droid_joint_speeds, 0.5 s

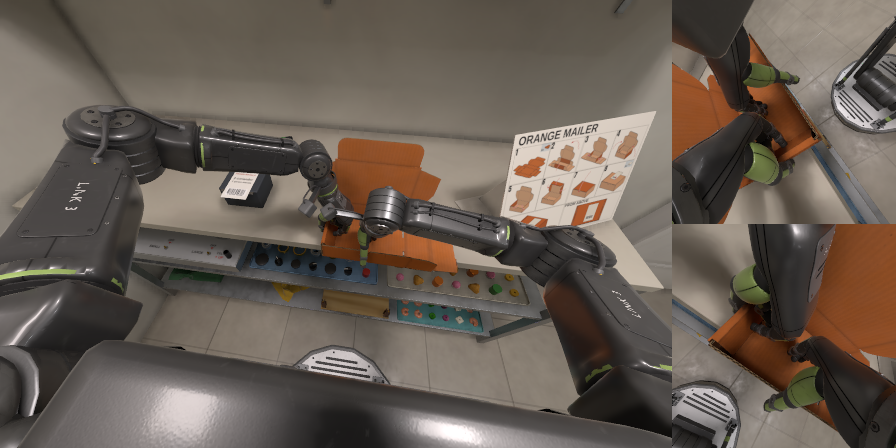R joints 65 24 -82 112 48 -94 83, 394 -23 890, -30 0 -95, 95 2 -30, 79, tips 17 8 128, 15 106 123, 2 98 123, -13 105 122, -28 104 102. L joints 93 29 -110 96 99 -57 -28, 438 80 902, 1 36 -93, 2 93 36, 7, tips 15 -34 124, 15 -68 125, 7 -44 67, -10 -41 60, -22 -40 54. Torso joints 448. Base. Head 8 54. Camera 91 10 1409, 59 8 -80, 14 -99 0

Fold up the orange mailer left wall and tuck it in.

[0.00, 0.00, 0.00, 0.00, 0.00, 0.00, 0.00, 0.18, 0.000, 0.000, 0.000, 0.000, 0.000, 0.000, 0.000, 0.000, 0.000, 0.000, 0.000, 0.000, 0.000, 0.000, 0.000, 0.00, 0.00, 0.00, 0.00, 0.00, 0.00, 0.00, 1.00, 0.002, -0.012, -0.006, 0.002, 0.010, -0.006, 0.000, -0.002, -0.001, -0.002, -0.002, -0.003, 0.000, 0.000, 0.000, 0.000, 0.000, 0.000, 0.000, 0.00, 0.00]
